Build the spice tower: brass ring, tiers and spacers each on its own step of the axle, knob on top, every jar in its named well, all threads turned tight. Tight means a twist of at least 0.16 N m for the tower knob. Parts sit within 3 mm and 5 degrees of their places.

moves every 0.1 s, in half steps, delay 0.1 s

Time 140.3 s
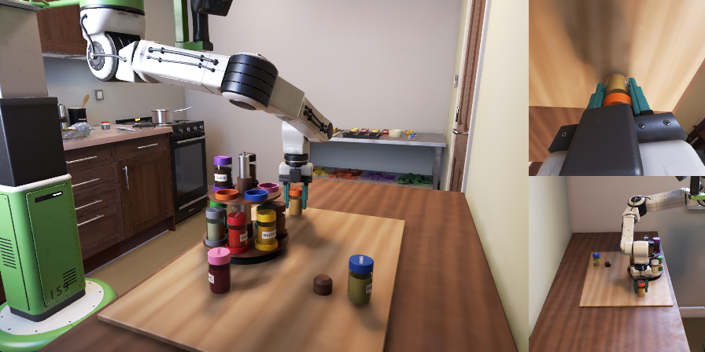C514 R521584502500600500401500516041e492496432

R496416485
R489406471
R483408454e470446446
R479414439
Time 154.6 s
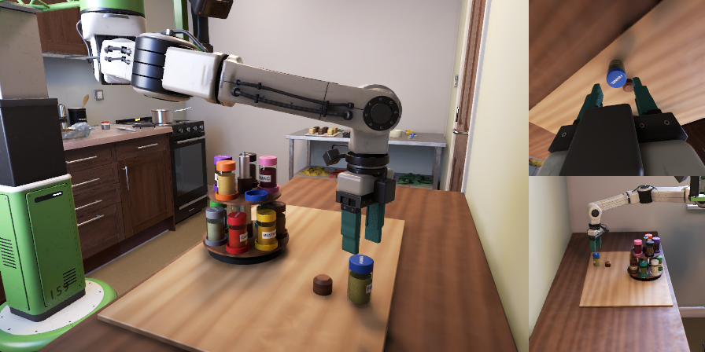C514 R541568392500600500425500434056e460493397

hold
hold
hold
hold
hold
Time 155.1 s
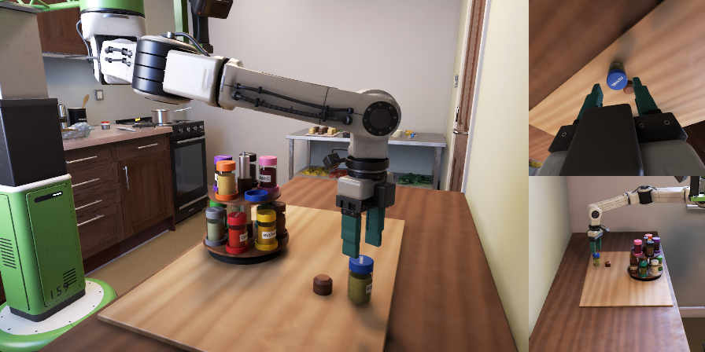C514 R542569392501600500425500434056e461493397

R500510502
R500524502
R500542502
R500554500
R500560500
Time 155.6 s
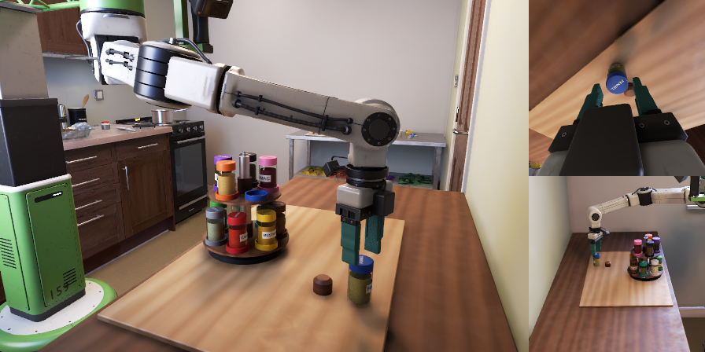C514 R542575393500600500425500434056e462498398

R498558500
R500546500
R500530500500500500478
R500516500
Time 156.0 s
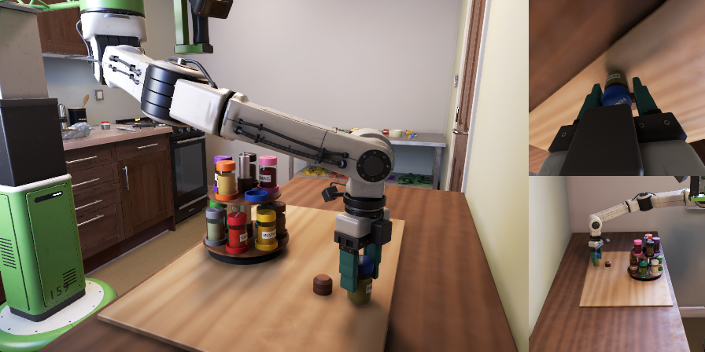C514 R542587393500600500425500434056e463503401

R498508500
R500502500
hold
hold
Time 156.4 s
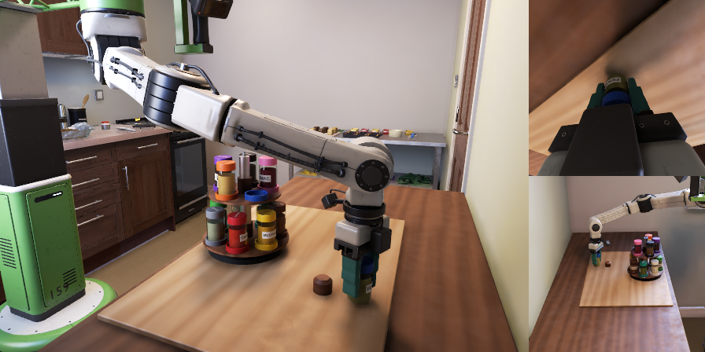C514 R542588393500600500425500434041e463504401

R500486500
R500468502
R496440504500500500490
R489418509500498500500
